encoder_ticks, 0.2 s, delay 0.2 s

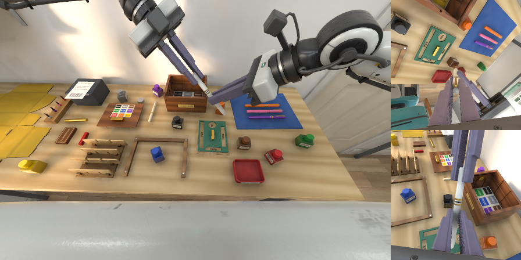R joints 85 57 -76 125 -88 55 3, 440 -57 183, 30 65 -70, 91 -42 0, 12. L joints 113 27 -109 76 -25 73 71, 465 -1 234, -29 -64 -71, 62 -69 37, 13. Torso joints 296. Base. Head 0 56. Camera 141 0 453, 56 0 -83, 0 -100 0
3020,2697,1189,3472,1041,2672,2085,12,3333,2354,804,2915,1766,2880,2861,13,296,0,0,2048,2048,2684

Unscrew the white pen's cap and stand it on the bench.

3020,2696,1187,3472,1039,2674,2091,0,3402,2325,683,2909,1880,2862,3377,0,296,0,0,2048,2047,2684
